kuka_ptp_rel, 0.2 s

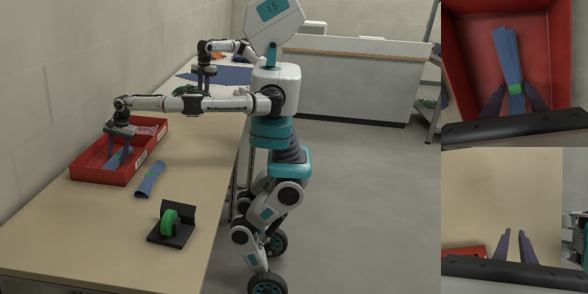R joints 116 50 -99 110 109 -94 -16, 413 -219 178, 0 0 -100, -97 25 0, 22. L joints 91 24 -105 37 100 -72 -77, 681 308 26, 18 0 -98, 98 0 18, 52. Torso joints 294. Base. Camera 41 1673 770, 13 -90 -42, -99 -16 5

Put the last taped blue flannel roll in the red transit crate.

; hold
